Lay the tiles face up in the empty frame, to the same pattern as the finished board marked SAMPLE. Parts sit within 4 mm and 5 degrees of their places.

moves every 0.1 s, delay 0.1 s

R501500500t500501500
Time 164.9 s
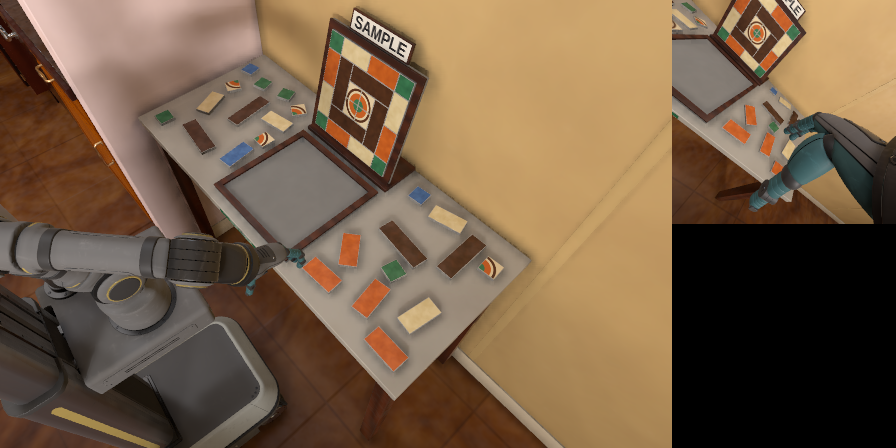C557 R474675334500600500579500561081t513490603i518589604m503589605e377631322

R503506502500502500500t500506501i500494501m500494500
R508515504500505500500t500511501i500489501m500488500
R515523509500511500500t500508501i500488501m500488500
R522526513500517500500t500506500i500496500m500495500
R527526516500521500500t500505500i500496500m500495500
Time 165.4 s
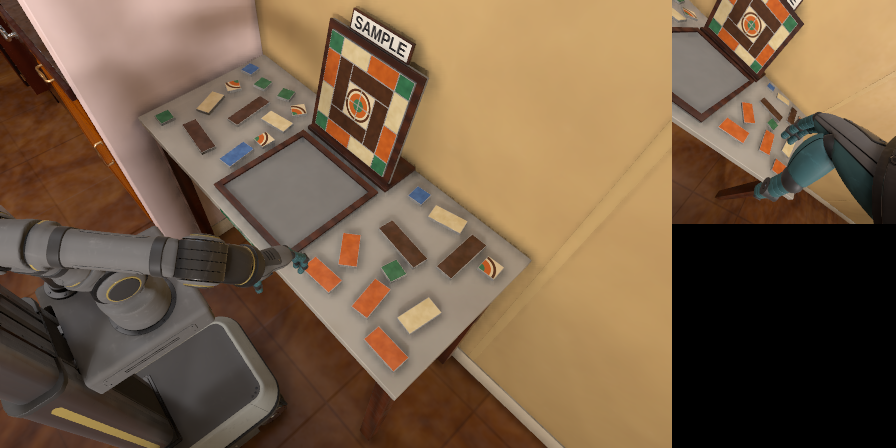C557 R478681336500600500585500553066t513499605i518577606m503578605e379630325

R531525518500523500500i500498500m500498500
R533524519500523500500t501519500i500487500m500492500
R534522520500524499500t500504500i500499500m500499500
R535521520500524499500t501517499i500490500m500493500
R535520520500524499500t499492500i500505500m500502500
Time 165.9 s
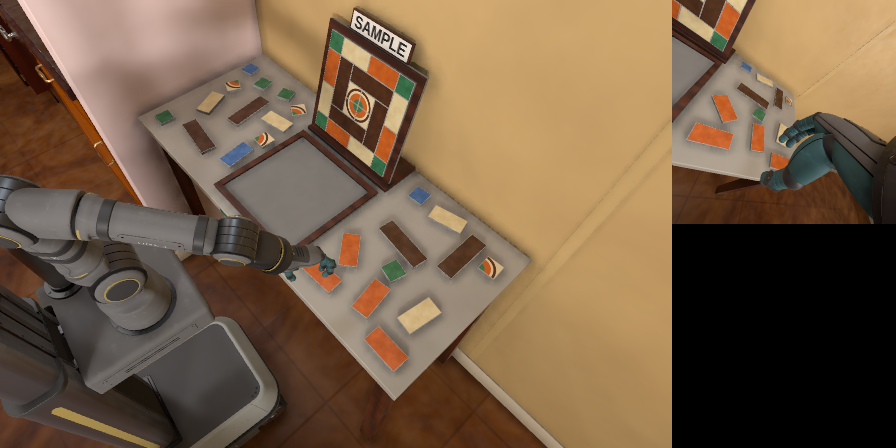C557 R490690344499600500598501522048t513511605i518571606m503573605e390626336

R536520520500524499500
R536520521500524499500
R536520521500524499500
R535520521500524499500
R535520521500524499500
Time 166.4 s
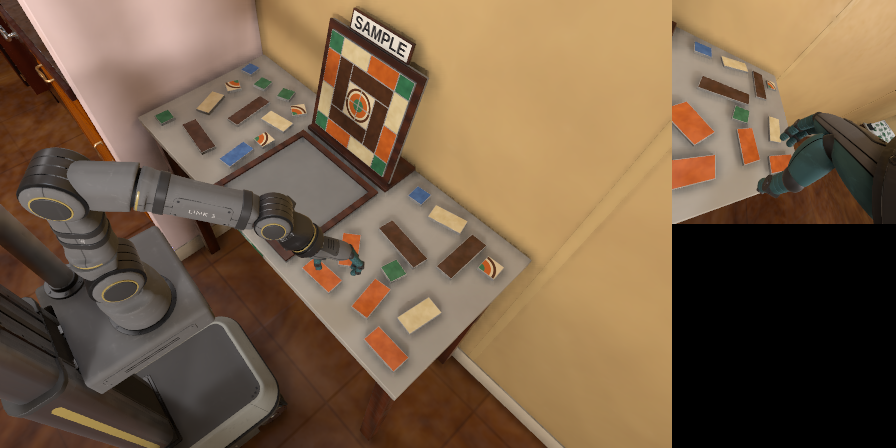C557 R505699352499600500599501488058t512504605i518575606m503575605e405626347

R535520521500524499500
R535521520500524499500
R534522520500524500500
R534523520500523500500
R533523519500524499500
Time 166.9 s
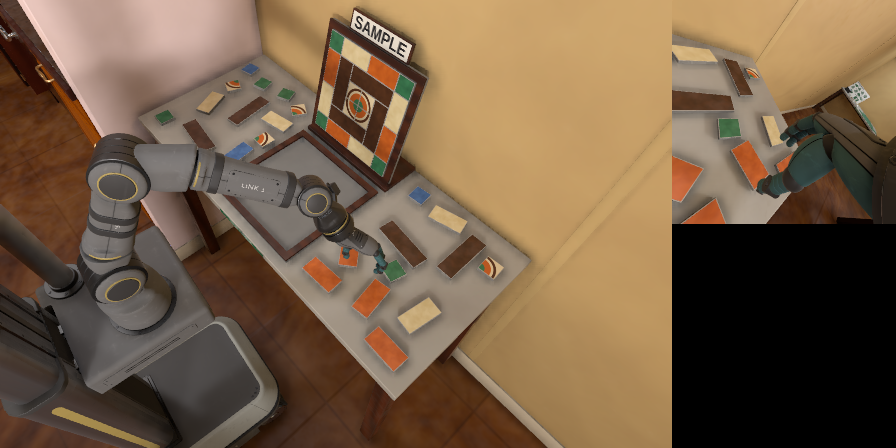C557 R519707360499600500589501455059t512504605i518575606m503575605e421634361

R532524518499524499500
R532526518499524499500
R530528518500523499500
R528531516500523499500
R525534514500523499500
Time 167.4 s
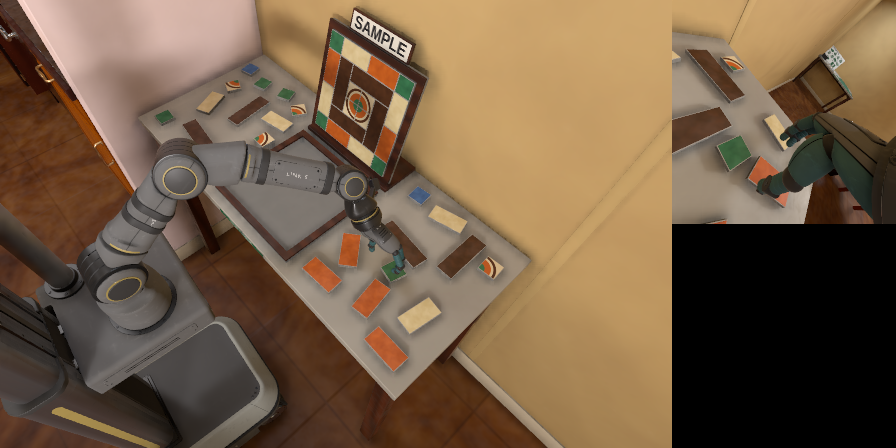C557 R533720368500600500566500425059t512504605i518575606m503575605e437651373

R522536512500523500500
R516536510500519500500
R510533506500513500500
R505524503500508499500
hold
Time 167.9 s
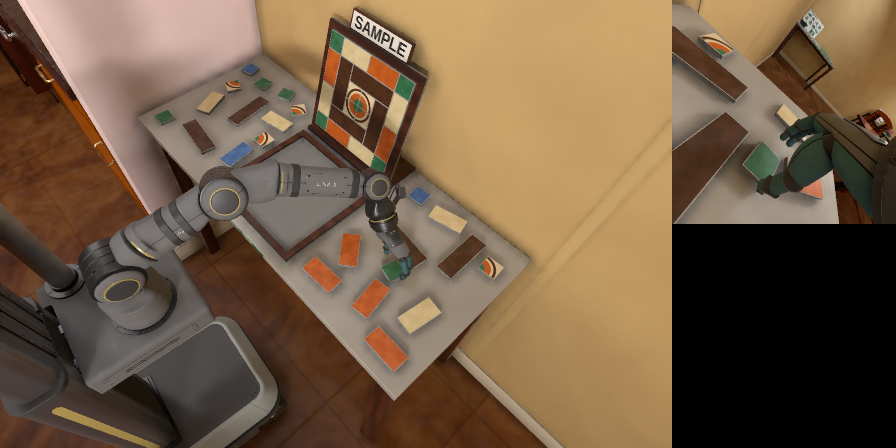C557 R538733372500600499548500412059t512504605i518575606m503575605e448671375

hold
R500501500501500500500
hold
hold
R500503498
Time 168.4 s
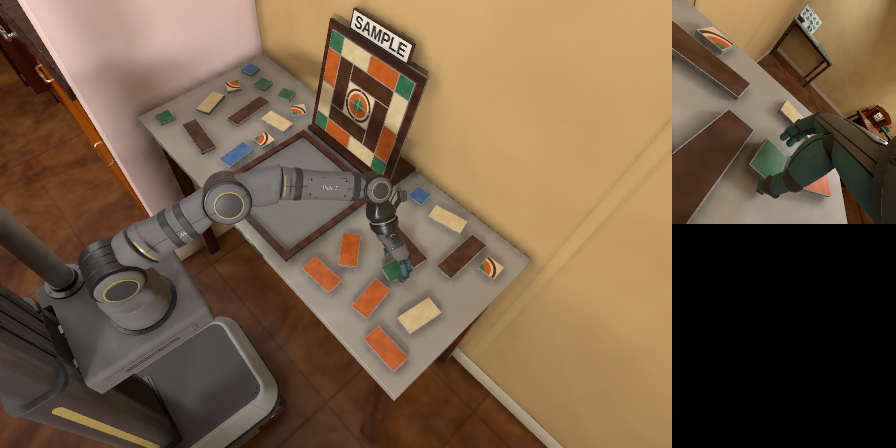C557 R538734372500600500548500412059t512504605i518575606m503575605e448672375

R500506497
R500510497500499500500
R500512498
R500511499
R500509499t500501500i500499500m500497500
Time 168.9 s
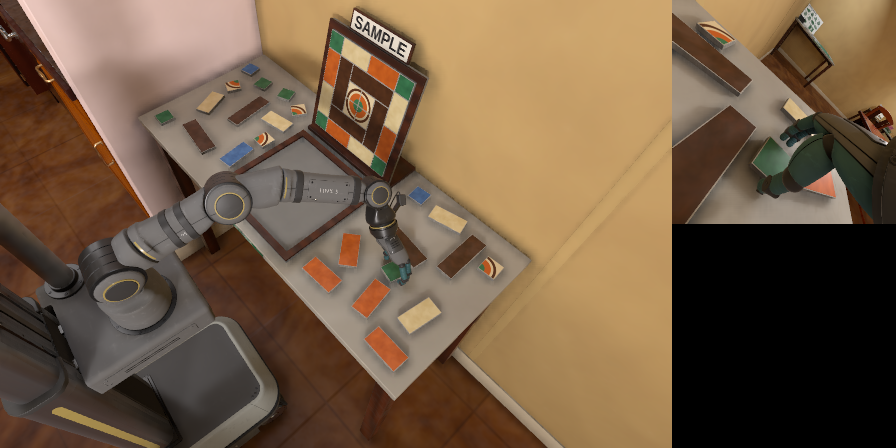C557 R538737371500600500549500413059t512504605i518575606m503575605e448673375

R500506500t500506500i500494500m500492500
Rt500510500i500490500m500488500
R500501500i500490500m500489500
Rt500509500i500494500m500500499
Rt500499499i500499499m500499499
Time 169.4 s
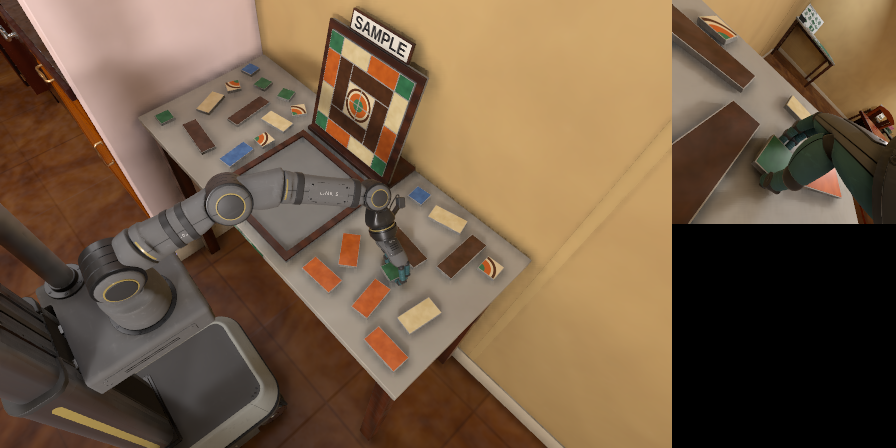C557 R538739371500600500549500413044t512509605i518566606m503566606e448673375

Rt501504499i500497499m500498499
Rt501507499i500494499m500495499
Rt501510499i500493499
R500495500t501512499i500492499m500495499
R500486500m500495500
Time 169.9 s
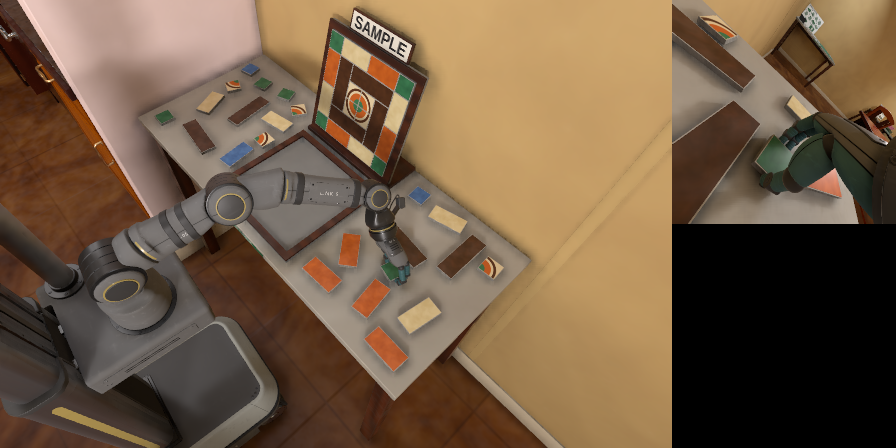C557 R538738371500600500549500413044t513509604i518565605m503565605e448673375

R502478492499499499500
R507474480498497498500t500512499
R511475466496495497500
R515478455495492497500
R515482452494491497500
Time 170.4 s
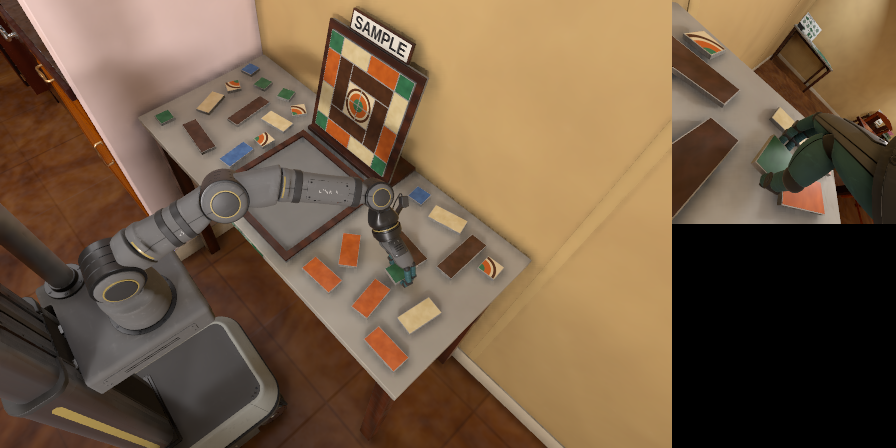C557 R542729360503600496554495416043t512509604i518565605m503565606e448667373

R514487454494491497500
R512492460495493497500
R510497469497495498500
R507500479
hold
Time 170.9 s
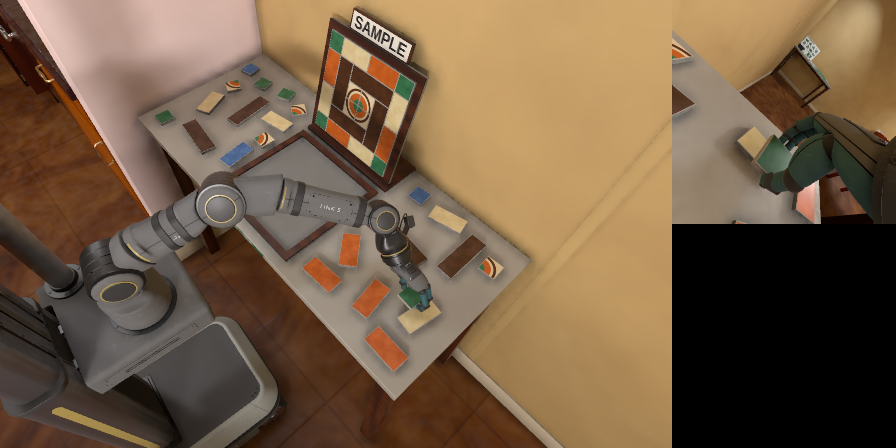C557 R546727346506599491561489421043t512509604i518565605m503565606e449665368

hold
hold
hold
B501502500
B503510501
R500499500 B507521503
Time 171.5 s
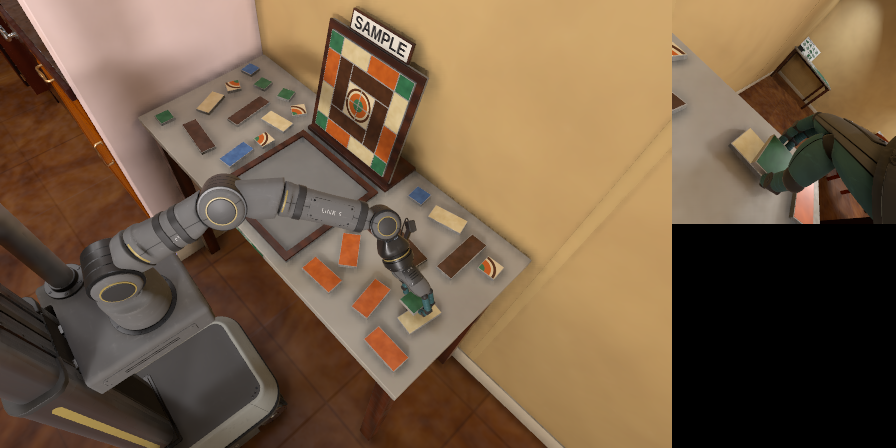C557 R546727346506599492561489421043t512509604i518565605m503565606e448665369

B510532505
B514541506
B516549507
B518555508
B519560509
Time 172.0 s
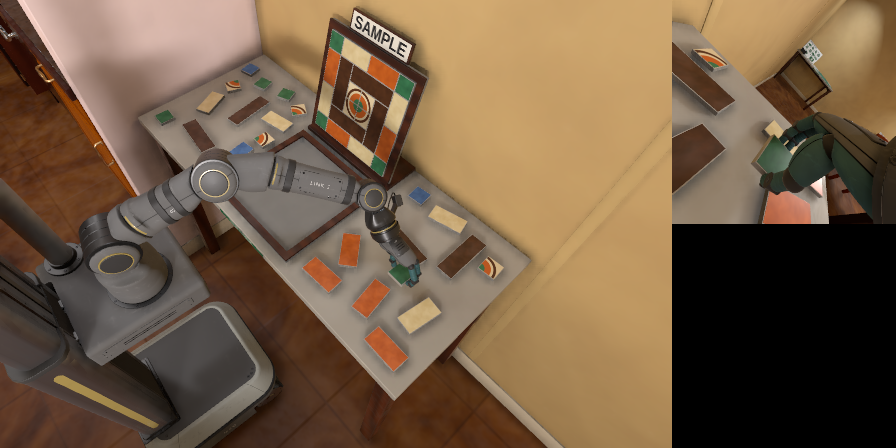C557 R539727370506599492562489423043t512509604i518565605m503565606e439665393

B521563509
B521564509
B520562509
B519558509
B517553508
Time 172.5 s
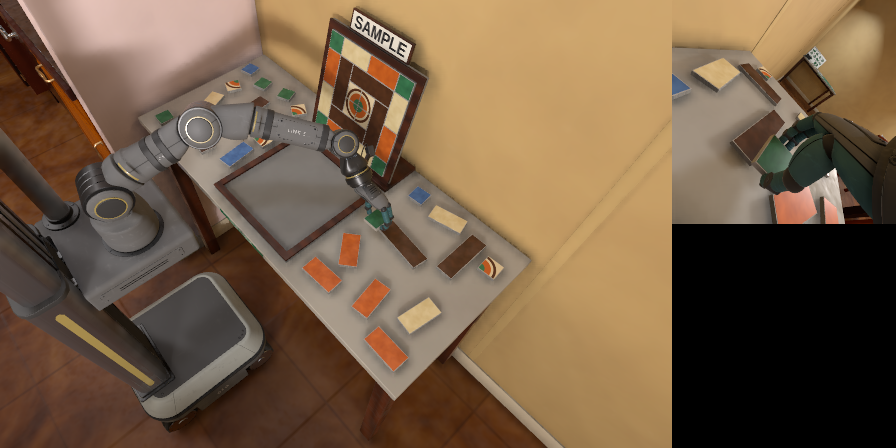C557 R524727412507599492565489425043t512509604i518565605m503565606e426665428

B515546507
B512537505
B509527504
B505516502
hold
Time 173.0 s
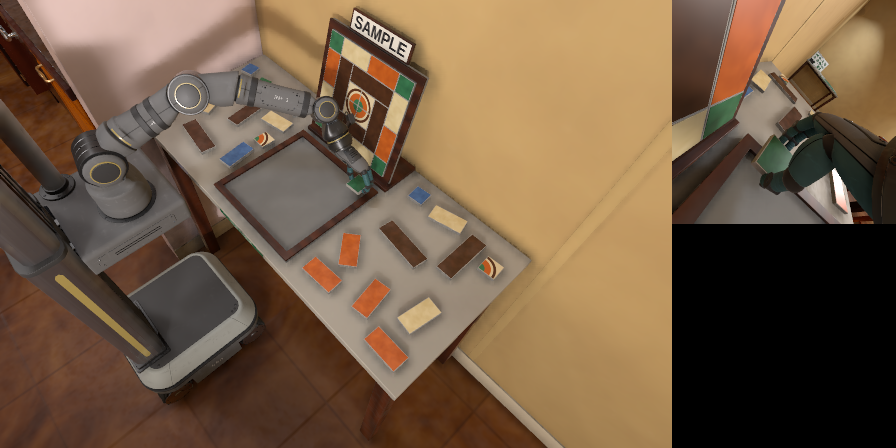C557 R516727432507599492566489426043t512509604i518565605m503565606e417665446

hold
hold
hold
R499505501499500501500m501495498
R499511501497499501500
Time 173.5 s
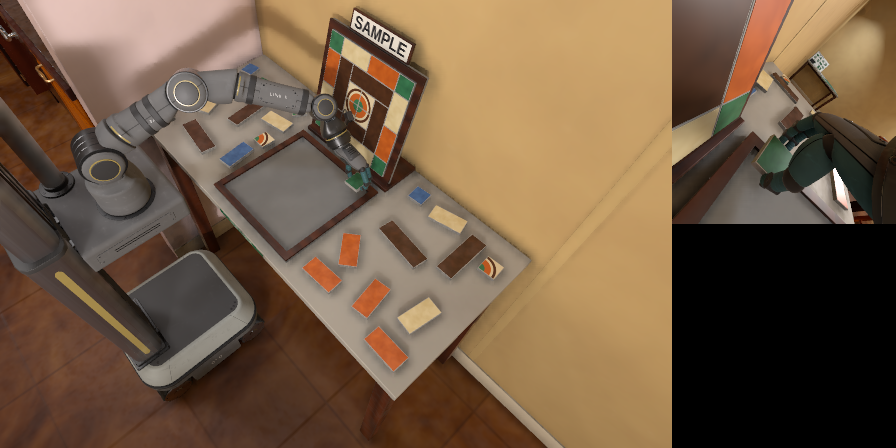C557 R516727432507599492566489426043t512509604i518565605m503565606e417665446

R499516501497499502500
R499516501497499502500
R499516501
R499514500
R499511500499500500500
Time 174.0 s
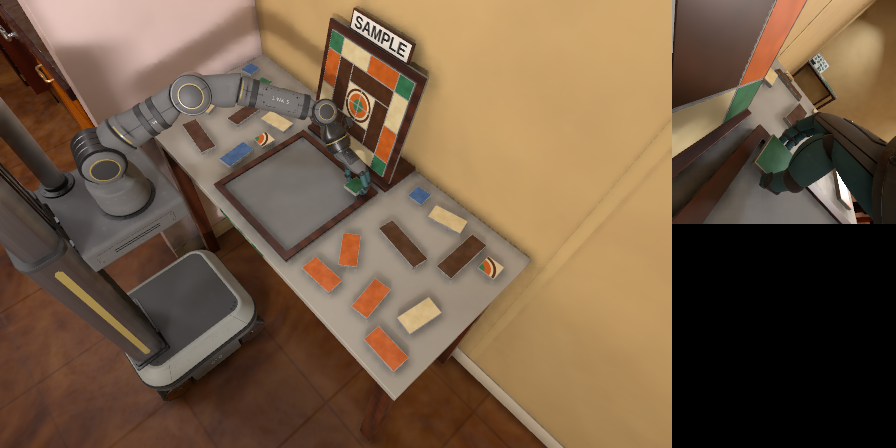C557 R516733432505599488567488427043t512509604i518565605m504565605e419669447

R500507500
R501503501
R502501502t501509500i499495500m500496500
R501500502t500503500i500498500m500499500
R499500502t500499500i500501500m500501500
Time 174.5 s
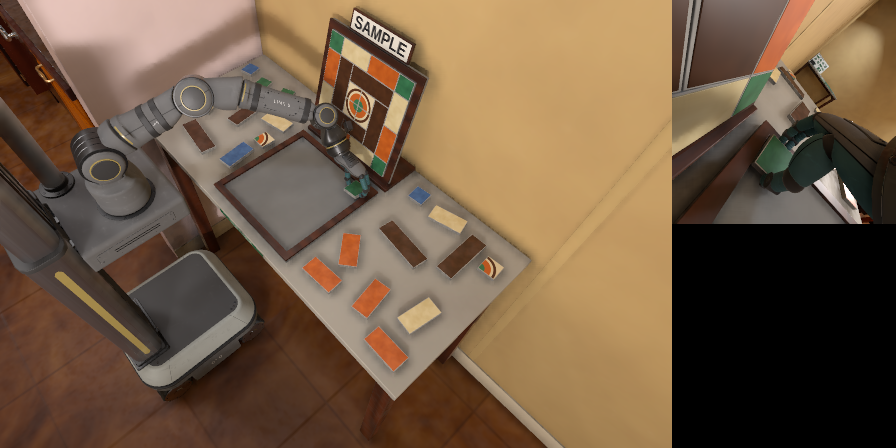C557 R516736432505599487567487427044t512509605i518565605m504565605e419671448

R500499500t500499500i500501500
R502499498t500498500i500502500m500502500
R504499495t500498500i500502500m500503500
R504500495t500497500i500504500m500504500
Ri500503500
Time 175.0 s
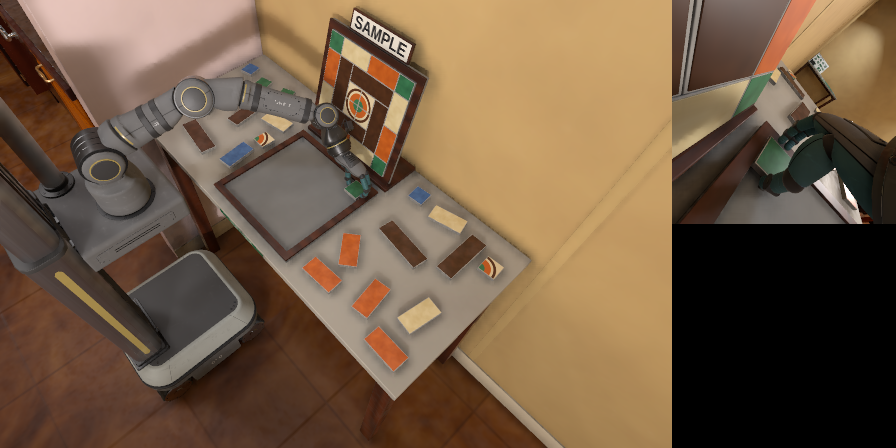C557 R517735432505599487567487427050t512506605i518568605m504569605e420671447

R501500498t500498500
hold
hold
R499498501
R497496503t500498500i500505500m500504500
R494490507500499500500
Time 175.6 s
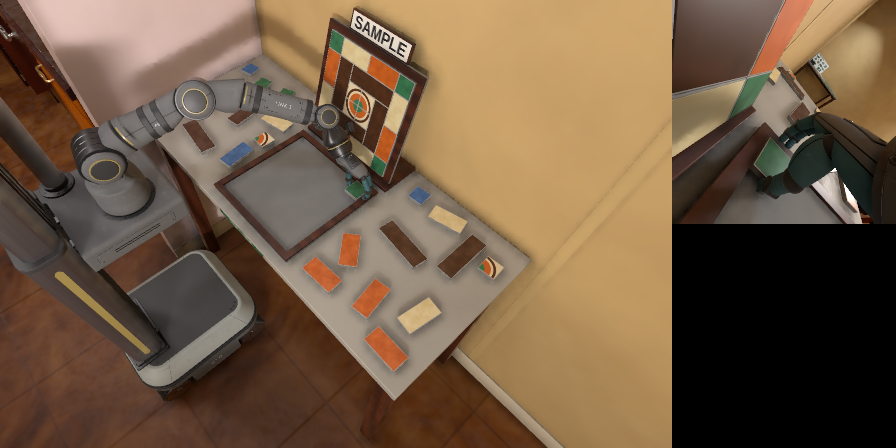C557 R517735432505599487567487427055t512503605i518571605m504571605e419671447

R490484512500497500500t501500500m500504500
R481482522500491501500t500501500
R472484532501484503500m499501500
R464488541501479504500t500501500
R461491545501477504500
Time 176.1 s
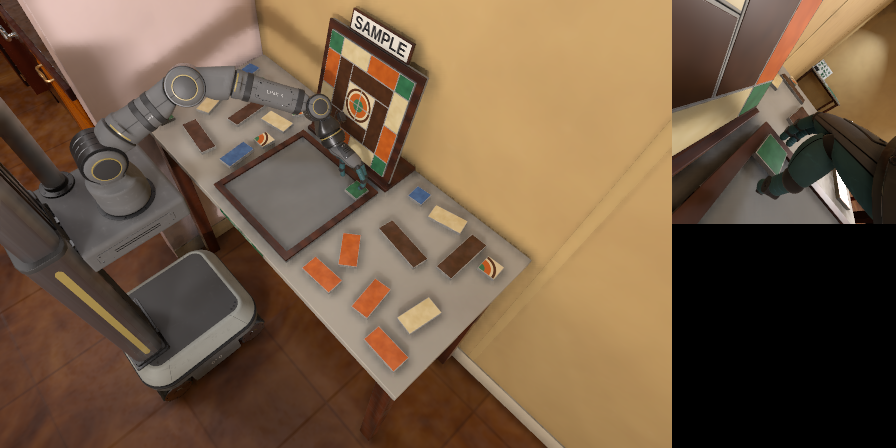C557 R509729441505599489578489438059t512503605i518575605m503575605e411659452

R459494547500476503500
R459495547500476503500
R460497548501476504500
R461497548501476504500
R461498549501476504500
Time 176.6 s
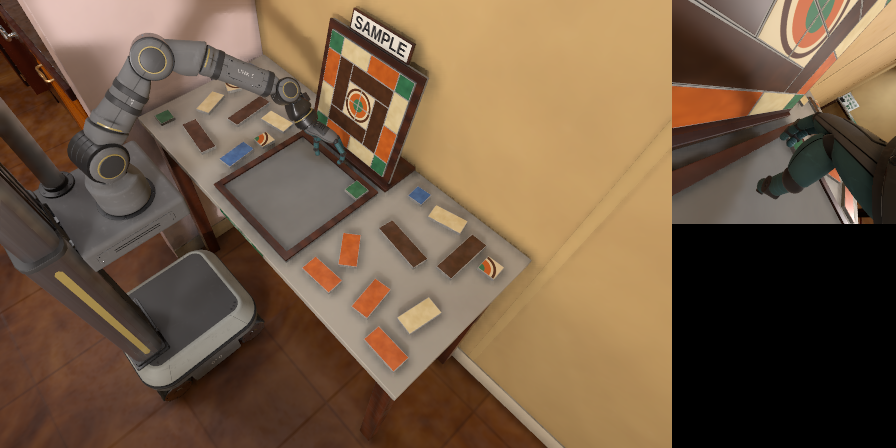C557 R493727459504599491593493465059t513504605i518575605m503575605e397646454

R462498549501476503500
R463498549501476503500
R464499550501476503500
R464499551501476503500
R465500552501476503500
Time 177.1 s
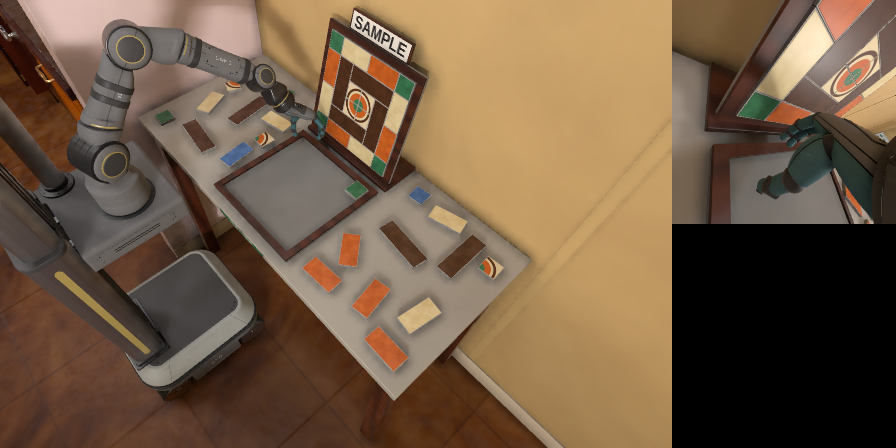C557 R478727479503600493600497499059t513504605i518575605m503575605e388640453

R466500552501476502500
R467500553502476502500
R468501554502476502500
R469501554502476502500
R469501555502476502500
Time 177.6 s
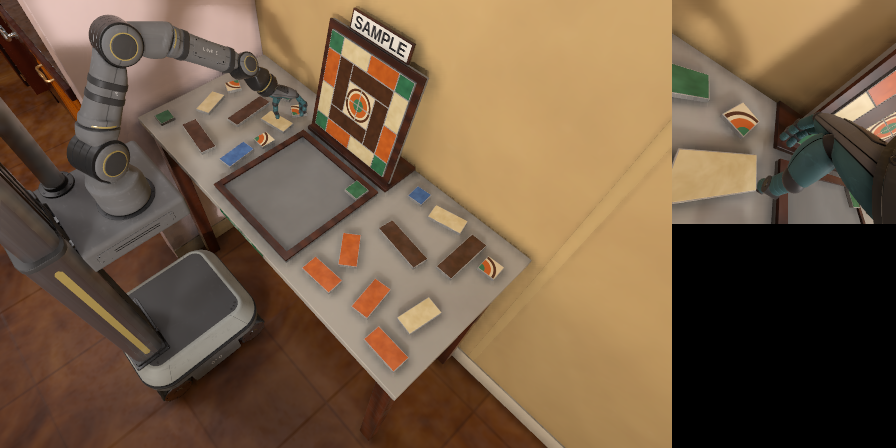C557 R464727501502600495595499532059t513504605i518575605m503575605e386639452

R470501555501475502500
R471502555502476502500
R471503555502476502500
R472504556502476502500
R473504555502476501500
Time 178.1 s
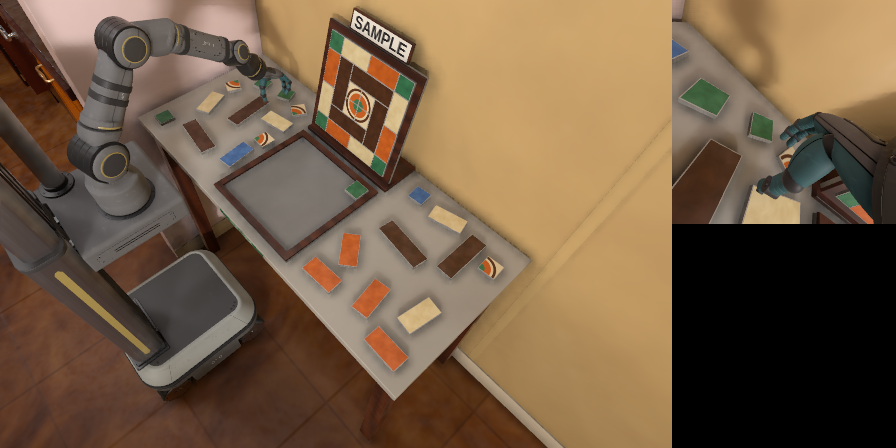C557 R451728524501600497578501563059t513504605i518575605m503575605e390642455

R474505553502477501500
R476507549502479501500
R481508540502484501500
R486509530
R492507517501495500500
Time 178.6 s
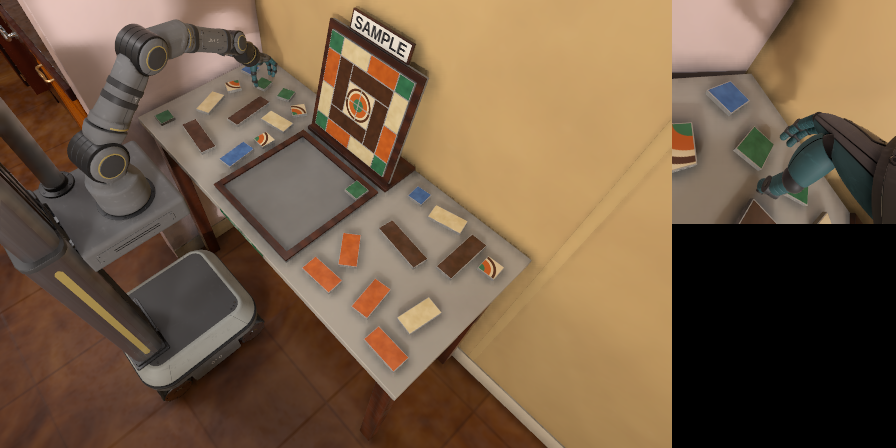C557 R440731546500600499556501583059t513504605i518575605m503575605e395650460

R496504508501498500500
hold
hold
hold
R501505499
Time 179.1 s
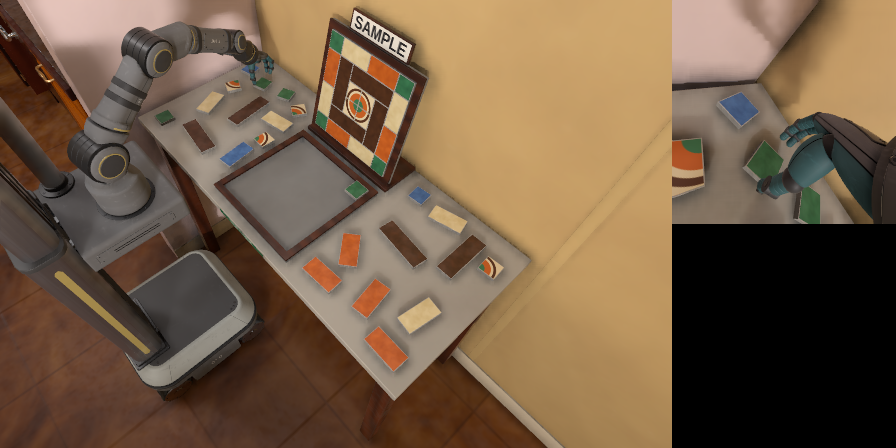C557 R439732548500600500554500584059t513504605i518575605m503575605e395652461

R501511499
R501514499
R501514500
R501511500
R501509499t500503500i500497500m500497500
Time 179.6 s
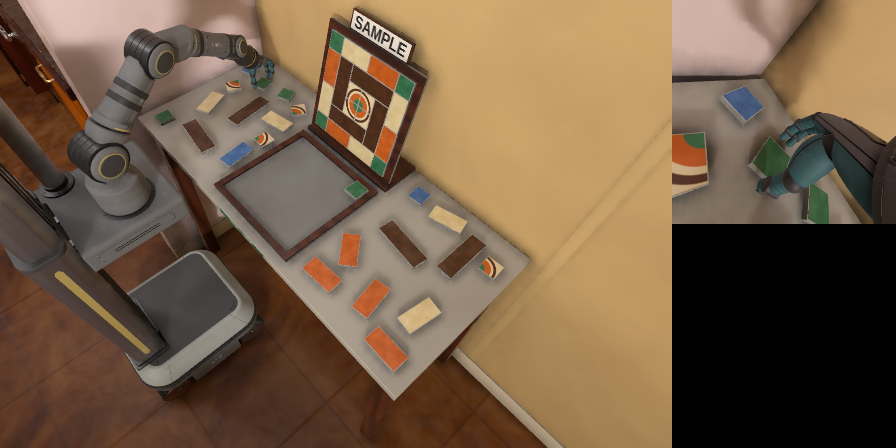C557 R439737548500600500554500584059t513504605i518575605m503575605e396654463

R501506499t500508500i500492500m500492500
Rt500512500i500488500m500488500
Rt500511500i500489500m500489500
Rt500502500i500499500m501500500
R500500499t500506499i499499499m500501499
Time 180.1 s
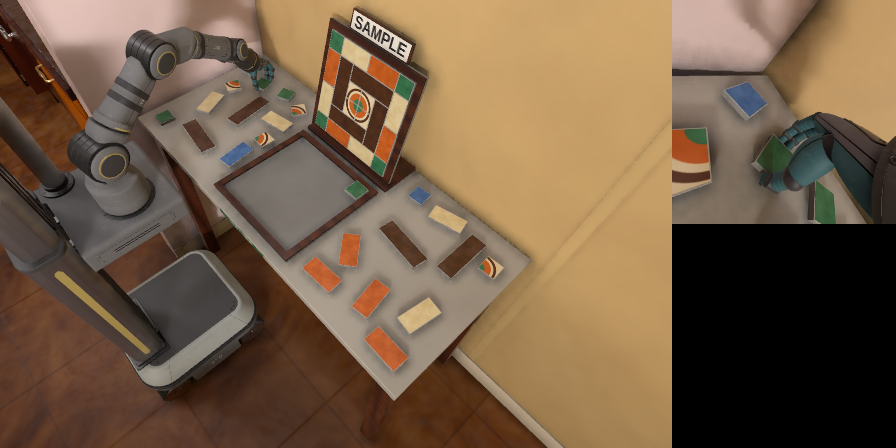C557 R439739548500600500554500584044t513511604i518568605m503568605e396654463

Rt501511499i499496499m500500499
Rm500498499
Rt501511499i500492500m500494500
R501494499
R501484497m500494499
R503479485500501501500i500492499m500495499
R507481465500502501500
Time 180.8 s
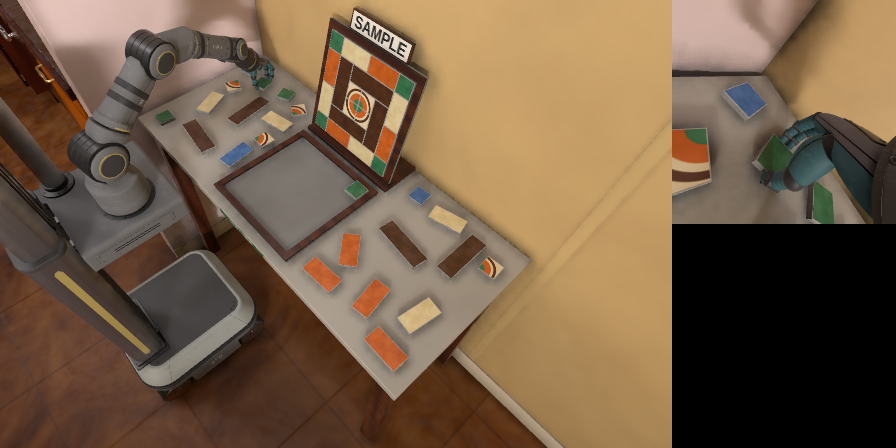C557 R440736547500600500554500584043t513511605i518567606m503567605e396652461

R511487447499503501500
R513491436499503501500
R514494431499503501500
R514496429499503502500
R515496428498504502500
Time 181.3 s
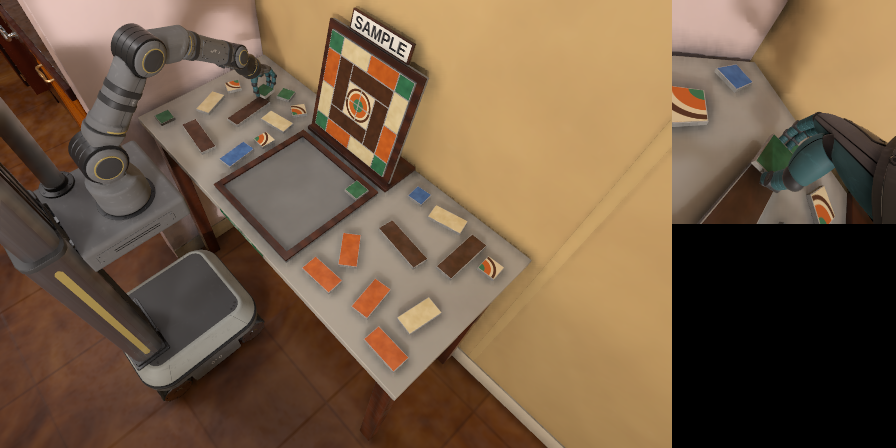C557 R445732522499600500558501582043t513511605i518566606m503567605e396640445

R515497427498504502500
R515497427498504502500
R515497428498503501500
R515497428498503501500
R514498428498504502500t499512499
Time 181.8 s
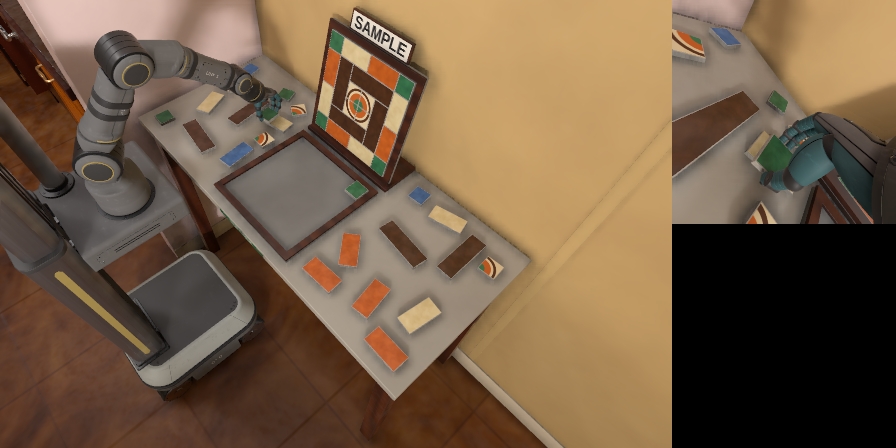C557 R450731495497600498562503579043t513511605i518566605m503567605e396634426

R514498428
R515498428499504502500e494500451
R515498428499504501500e493502452
R515498428498504501500
R515498428498504501500
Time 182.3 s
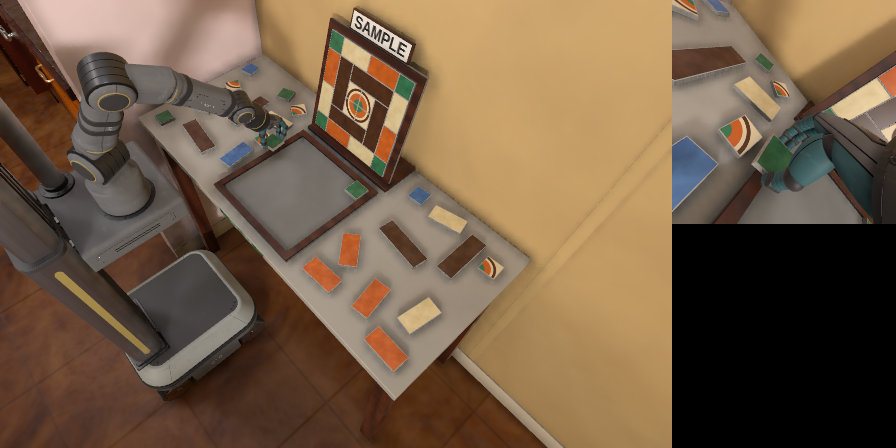C557 R457730463495600496566506575043t512511605i518566605m503567605e394634407

R515498428498504502500
R515499428
R515499428498504501500t502512498
R514499428498504501500
R514499428498504501500
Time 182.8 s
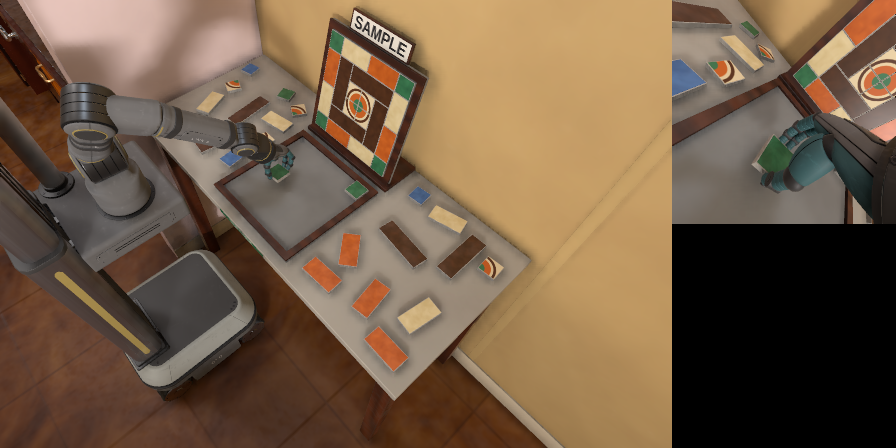C557 R463729436493600495569508572043t512511605i518566605m503567605e390637392

R514500429498504501500
R515500429498504501500
R514501432
R513501437499503501500
R511502446499503501500
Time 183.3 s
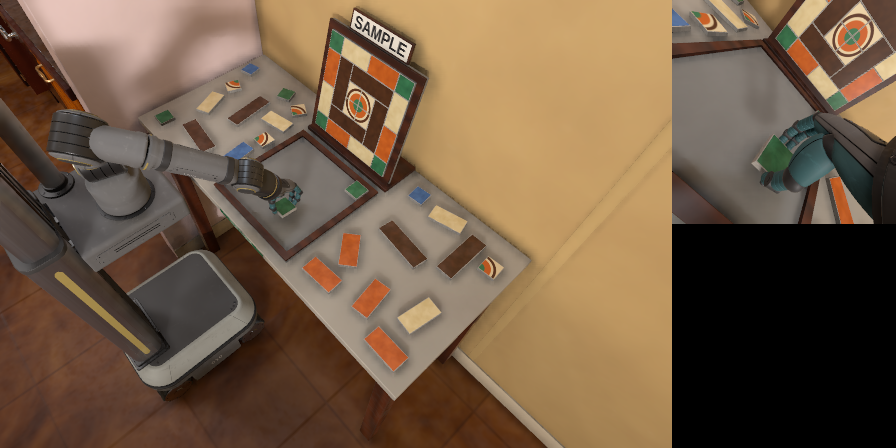C557 R469729407492599493572511568043t513511604i518566605m503567605e388643381

R508503458
R505503472
R503502485
R502500494499500500500
hold
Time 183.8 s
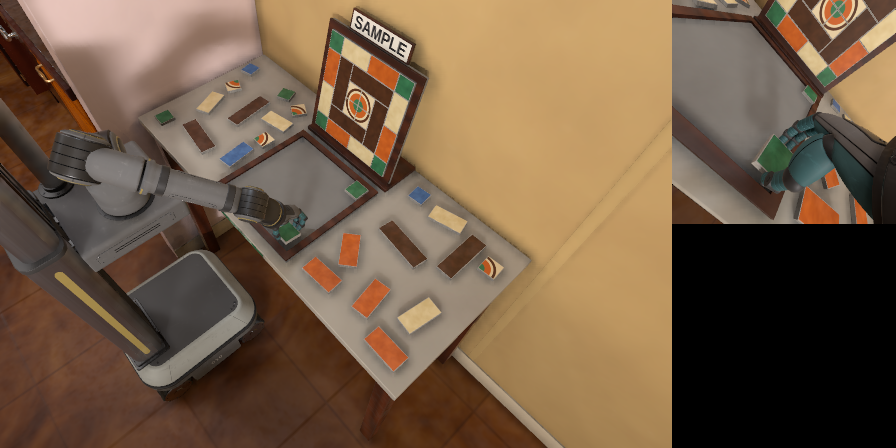C557 R471731393491599493574512566043t513511604i518566605m503567605e388647377

hold
hold
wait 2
R501499502
hold
hold
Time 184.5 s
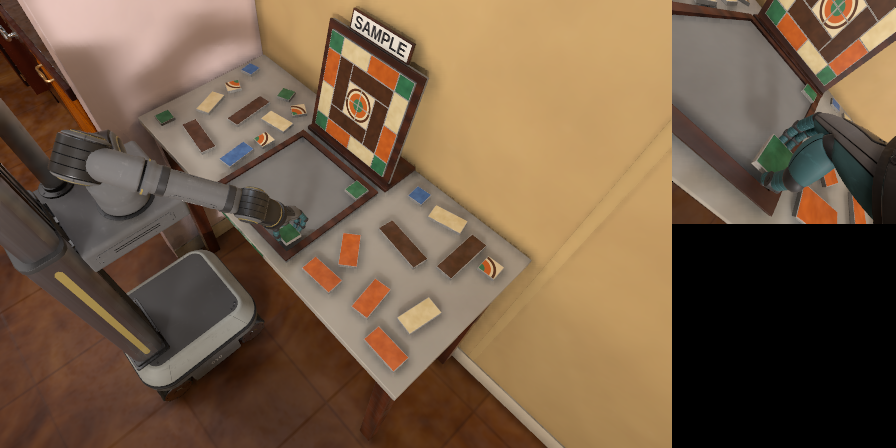C557 R472730393491599492574512566043t513511604i518566605m503567605e388647377

hold
hold
R500505501
R499510501499499499500
R499514501
R499514501
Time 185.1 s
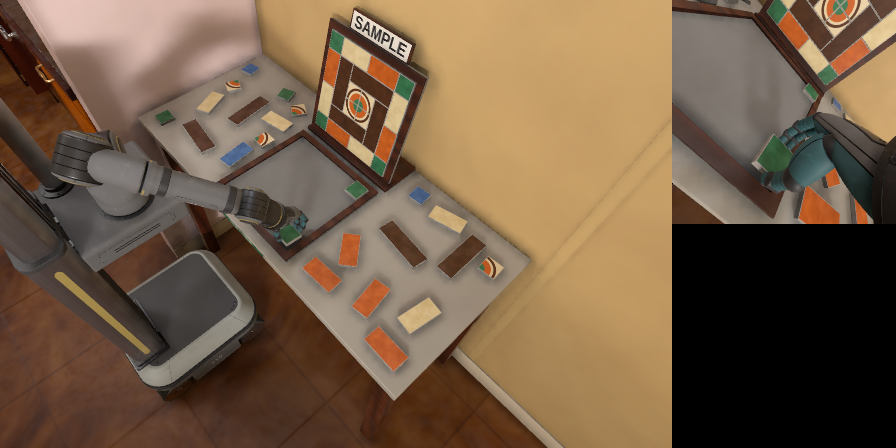C557 R472733393492599491573512567043t513511604i518566605m503567605e389647377

R500511501
R501507500
R502503499
R502501498t500509499i500495499m500497499
Rt500503500i500498500m500499500
